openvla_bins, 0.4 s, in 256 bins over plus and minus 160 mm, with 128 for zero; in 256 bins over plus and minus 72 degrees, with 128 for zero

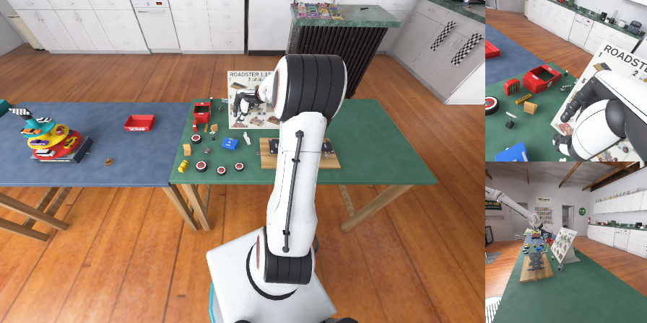R -27 -226 931, -32 59 74, -33 -80 50, 13, tips 22 40 177, 22 87 178, 9 62 105, -14 57 94, -30 56 84. Base. Camera 733, 0 -61 -79

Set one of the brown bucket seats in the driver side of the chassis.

53 125 162 128 123 132 11 128 132 128 128 129 129 128 128 129 128 128 128 128 128 129 128 128 128
